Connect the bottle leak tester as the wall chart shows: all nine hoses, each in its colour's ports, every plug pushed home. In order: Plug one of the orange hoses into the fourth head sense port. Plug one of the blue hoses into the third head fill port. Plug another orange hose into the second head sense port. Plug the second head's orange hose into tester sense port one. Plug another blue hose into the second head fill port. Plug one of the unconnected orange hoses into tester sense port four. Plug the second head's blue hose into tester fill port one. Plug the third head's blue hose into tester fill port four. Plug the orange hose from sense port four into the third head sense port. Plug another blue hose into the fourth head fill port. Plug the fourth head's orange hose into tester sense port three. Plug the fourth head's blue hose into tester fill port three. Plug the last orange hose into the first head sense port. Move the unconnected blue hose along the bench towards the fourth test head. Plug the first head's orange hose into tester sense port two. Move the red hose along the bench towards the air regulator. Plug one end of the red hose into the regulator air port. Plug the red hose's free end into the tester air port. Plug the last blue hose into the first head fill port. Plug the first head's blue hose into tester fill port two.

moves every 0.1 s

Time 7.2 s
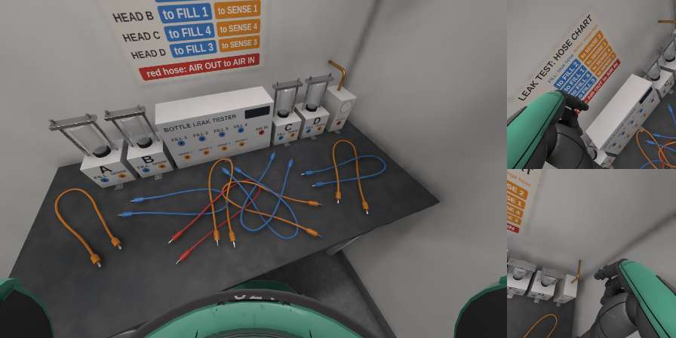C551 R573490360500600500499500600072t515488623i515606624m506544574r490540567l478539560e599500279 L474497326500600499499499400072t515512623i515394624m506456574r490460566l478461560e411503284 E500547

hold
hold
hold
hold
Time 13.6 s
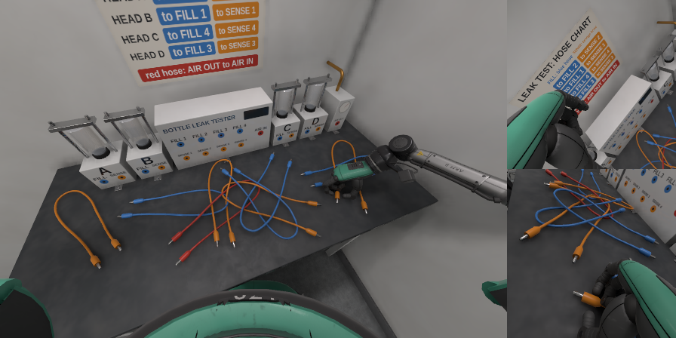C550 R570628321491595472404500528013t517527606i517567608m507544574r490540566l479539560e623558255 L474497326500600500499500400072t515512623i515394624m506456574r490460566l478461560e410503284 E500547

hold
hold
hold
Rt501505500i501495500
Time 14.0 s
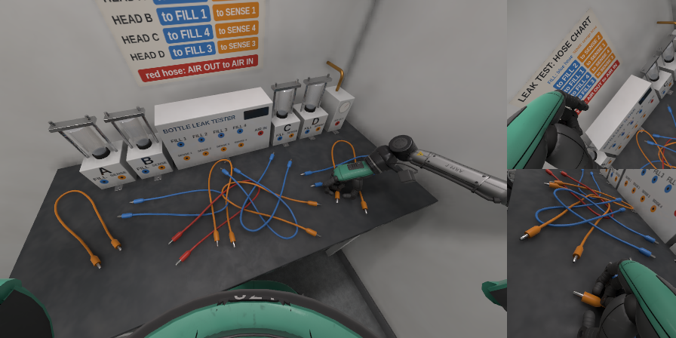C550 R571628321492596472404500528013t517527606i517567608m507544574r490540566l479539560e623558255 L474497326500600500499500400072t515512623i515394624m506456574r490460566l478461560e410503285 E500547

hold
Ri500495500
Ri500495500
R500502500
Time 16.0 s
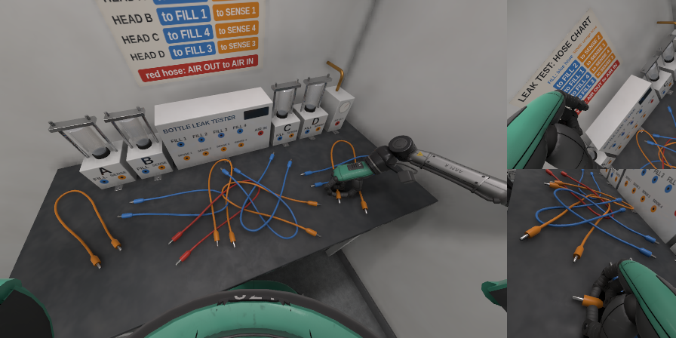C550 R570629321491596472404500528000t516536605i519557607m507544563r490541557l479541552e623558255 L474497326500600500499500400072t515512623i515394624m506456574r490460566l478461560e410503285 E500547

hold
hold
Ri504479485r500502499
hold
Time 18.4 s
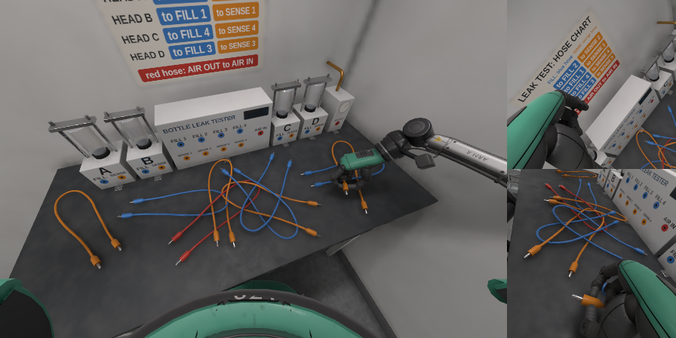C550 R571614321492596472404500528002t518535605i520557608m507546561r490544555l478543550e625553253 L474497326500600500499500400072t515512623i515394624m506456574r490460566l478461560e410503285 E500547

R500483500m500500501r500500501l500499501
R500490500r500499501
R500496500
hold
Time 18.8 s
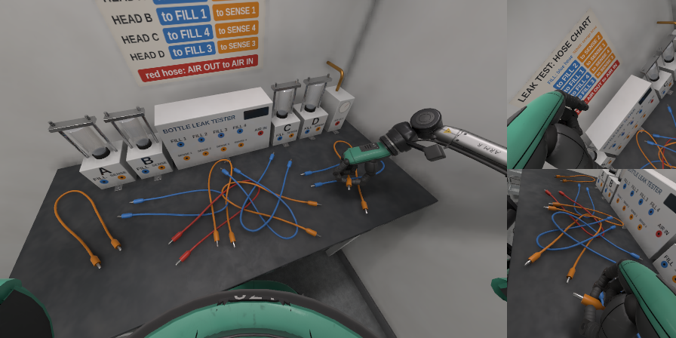C550 R571609321491596472404500528002t518534606i519557608m507546562r490543556l477542551e626551253 L474497326500600500499500400072t515512623i515394624m506456574r490460566l478461560e410503284 E500547

hold
B499500503
B497499513
B493498529
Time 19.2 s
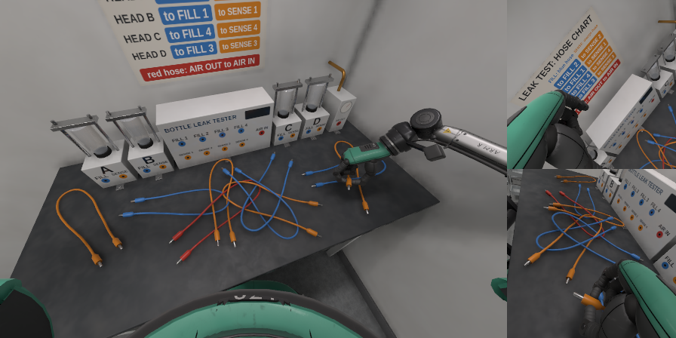C550 R571609321491595471404500528002t518534606i519557607m507546562r490543556l477542551e625551254 L474497326500600499499499400072t515512623i515394624m506456574r490460566l478461560e410503283 E500547

B489497545
B486496557
B485495564
B484494566
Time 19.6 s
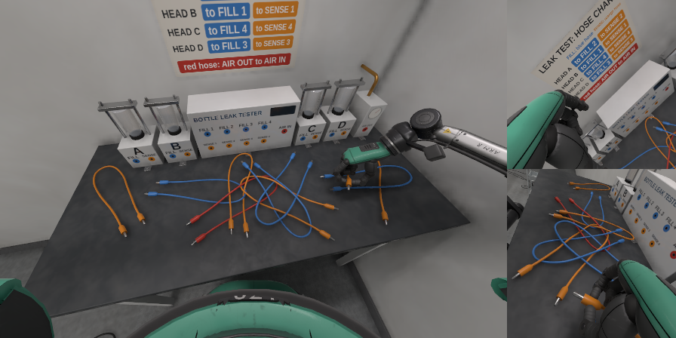C550 R571609321491595471404500528002t518534606i519557607m507546562r490543556l477542551e626551253 L474497326500600500499500400072t515512623i515394624m506456574r490460566l478461560e411503285 E500547

B485495563
B487496554
B490497540
B494498524
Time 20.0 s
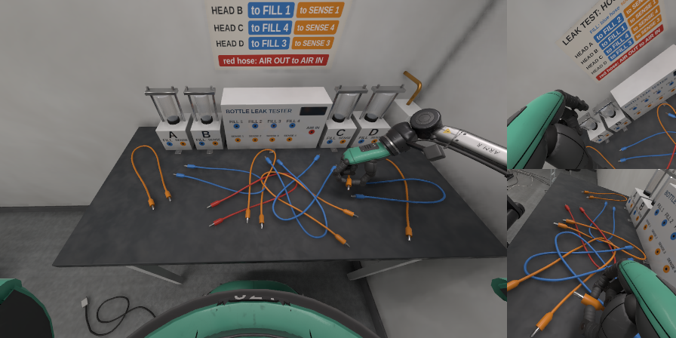C550 R571609321491595471404500528002t519534606i519557607m507546562r490543556l477542551e626551253 L474497326500600500499500400072t515512623i515394624m506456574r490460566l478461560e410503285 E500547

hold
hold
hold
hold
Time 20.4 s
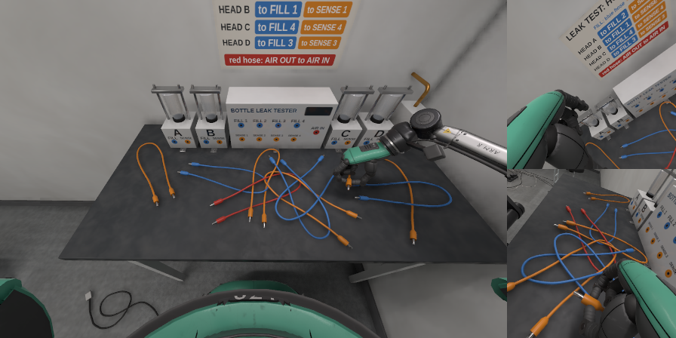C550 R571609321491595471404500528002t519534606i519557607m507546562r490543556l477542551e625551253 L474498326500600499499499400072t515512623i515394624m506456574r490460566l478461560e410503284 E500547

hold
hold
hold
Rt500511495i502490494l501500500
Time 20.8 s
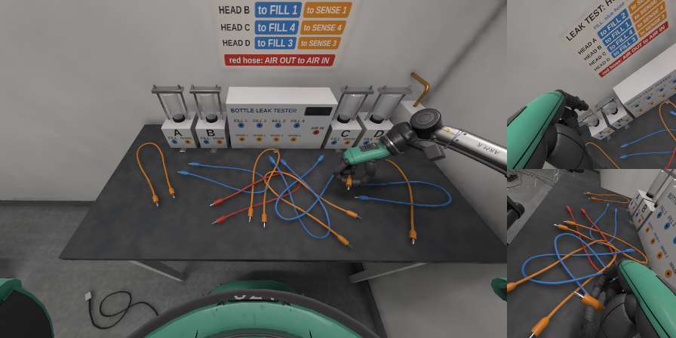C550 R571609321491595472404500528002t519534606i519557607m507546562r490543556l477542551e626551253 L474497326500600500499500400072t515512623i515394624m506456574r490460566l478461560e410503285 E500547

hold
hold
Re498509498
Re497515497
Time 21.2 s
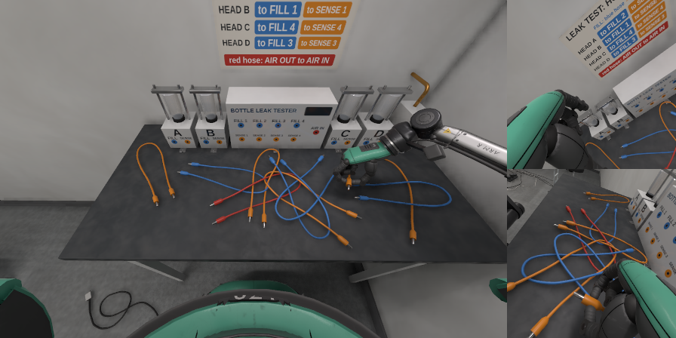C550 R571609321491595472404500528002t518534606i519557607m507546562r490543556l478542551e625553253 L474497326500600500499500400072t515512623i515394624m506456574r490460566l478461560e410503284 E500547

Re496517497
Re495517498
Re494517498
R499500500e493519498
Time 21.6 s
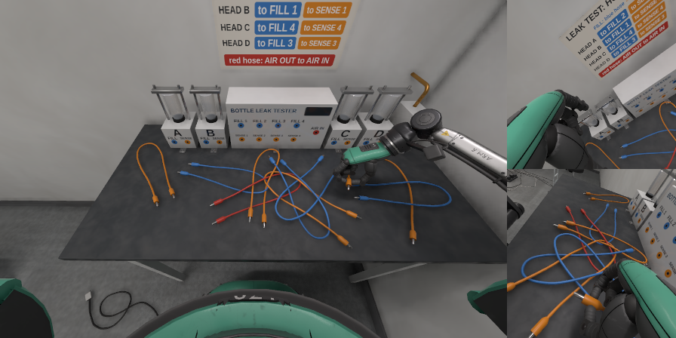C550 R571609321491595471404499528002t518534606i519557607m507546562r490543556l478542551e623560252 L474498326500600500499500400072t515512623i515394624m506456574r490460566l478461560e410503284 E500547

R501500497500501500500e495516495
R506500487500505499500e506500483
R512501478499510498500
R517502475499517498500
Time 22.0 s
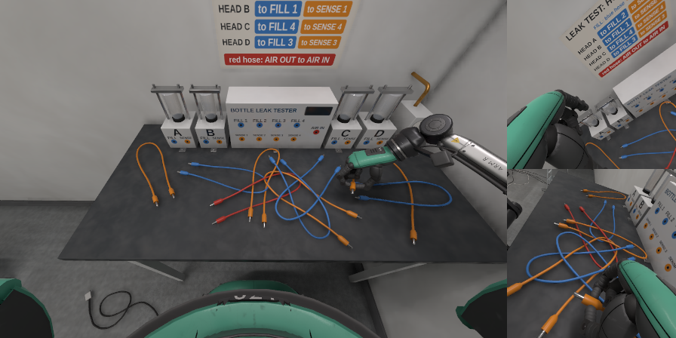C550 R573609317490595472406500533002t518534606i519557607m507546562r490543556l478542551e626559244 L474497326500600499499499400072t515512623i515394624m506456574r490460566l478461560e410503284 E500547

R521502477499523498500t500510495
R522502483498525498500t501513493i503487493
R521503490497525499500t501516491i503485491
R524505496497527498500t502518489i504483489
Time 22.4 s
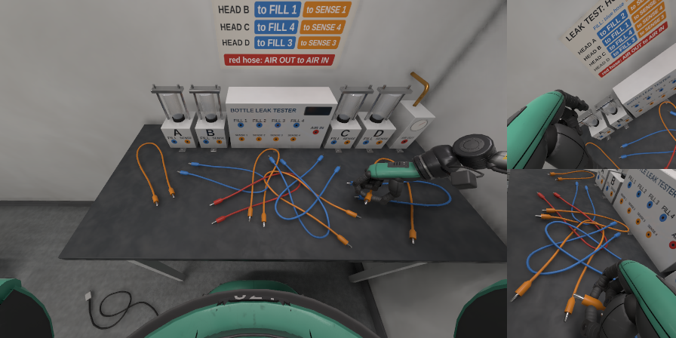C550 R582611309483595473425505566002t517535606i519557607m507546562r490543556l478542551e631527237 L474497326500600500499500400072t515512623i515394624m506456574r490460566l478461560e410503285 E500547

R528506500498531498500t502516491i503485490
R529505503497532498500t502511495i502488494r500501499l500500499
R528505505497531499500t503509496i502489494
R525506508497531499500t503510496
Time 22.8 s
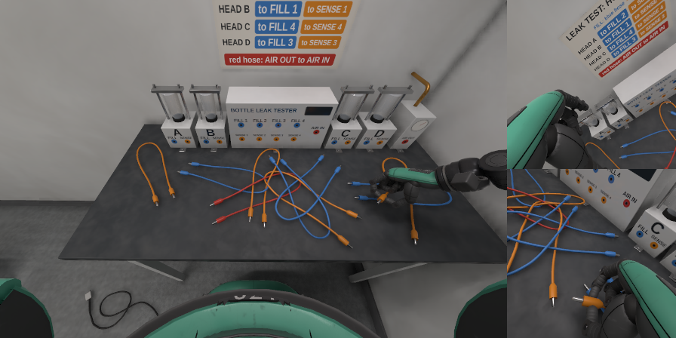C550 R594613310474594479462510592002t516535605i520557608m507546562r490544555l478542550e628512235 L474497326500600500499500400072t515512623i515394624m506456574r490460566l478461560e410503285 E500547

R523505511496531499500t503510495l501500501
R521504514496531500500t503511494i502488492r500500501e489477520
R521505515497531500500t503514493i503486491e486477527
R520505516497531500500t503516491i503483489e484480531
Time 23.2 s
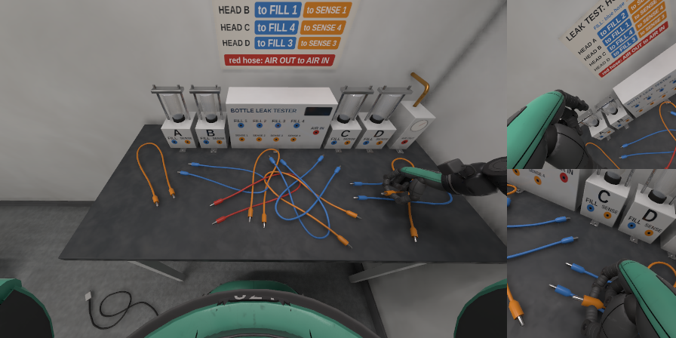C550 R602615315466593486502516599002t516535605i520557608m507546562r490544556l478542551e624504243 L474497326500600500499500400072t515512623i515394624m506456574r490460566l478461560e410503284 E500547

R518505517497531501500t503518490i503482488e483485532
R518504519497531501500t504521488i505480486
R517504520497531502500t504519489i504482487
R515504522498531503500t504520488i504480486
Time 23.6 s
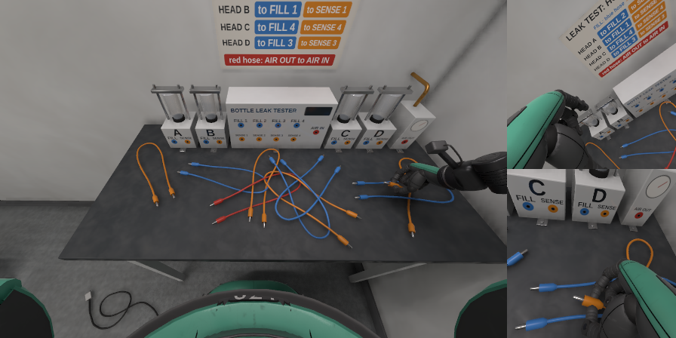C550 R611618324460592500550522584001t516535605i519557607m507546562r490544556l478542551e617499256 L474497326500600500499500400072t515512623i515394624m506456574r490460566l478461560e410503284 E500547

R515504523498532503500t505522487i505479485e482498531
R514504524498532503500e479499532
R514503525498531503500e475500534
R512503523499527502500e473502533
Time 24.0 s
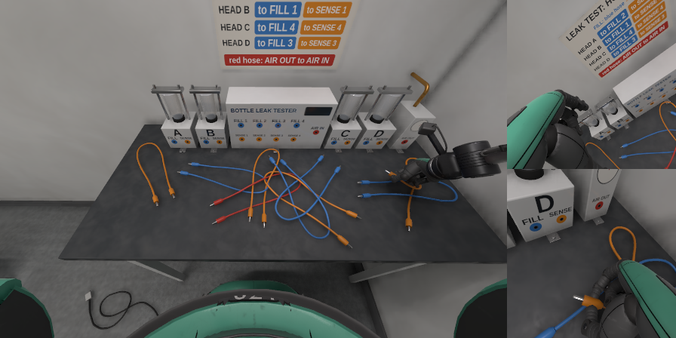C550 R618620335460590515581528552001t516535605i519557607m507546562r490544556l478542551e607499270 L474497326500600500499500400072t515512623i515394624m506456574r490460566l478461560e410503285 E500547

R508502521499523502500e474502528
R507502519500520502500t504521487e482506521
R507501520501520502500i504480486e495509511
R508502522500522502500i505479485e509515502
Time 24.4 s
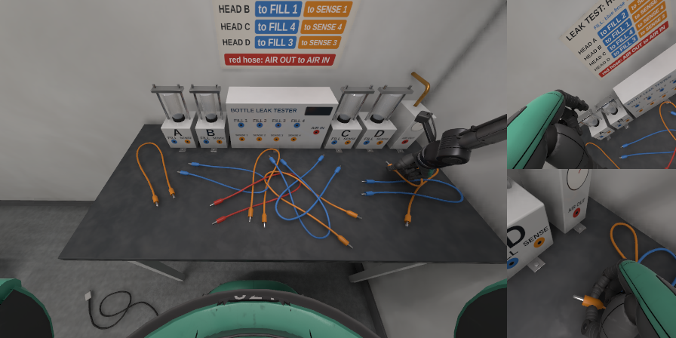C550 R622621344464589527592530524001t516535605i519557607m507546562r490544556l478542551e600501279 L474497326500600500499500400072t515512623i515394624m506456574r490460566l478461560e411503284 E500547

R508502522500522503500t504519489i504481487e516519498
R506502521500520503500t505521487i505479485e513520500
R505501521501515502500e509519502
R503501521501508501500t504519489i504481487e508519502
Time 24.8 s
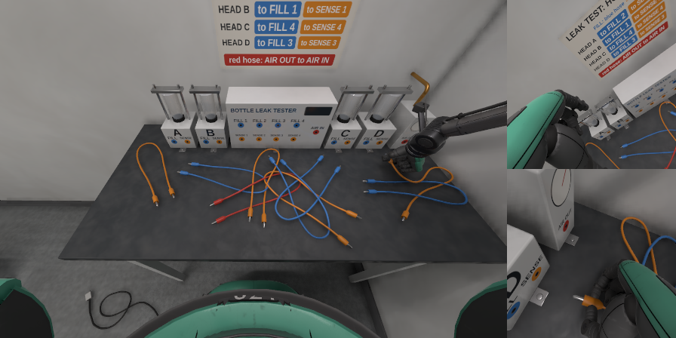C550 R624622353470588536594534497001t517535605i519557607m507546562r490544556l478542551e606509279 L474497326500600500499500400072t515512623i515394624m506456574r490460566l478461560e410503284 E500547

R502500516t504521487i505479485e506515502
R501499508500501500500t503518490i504482488r500500499l500500499
Rt503514493i503485491
Rt503510496i502489494m500500499
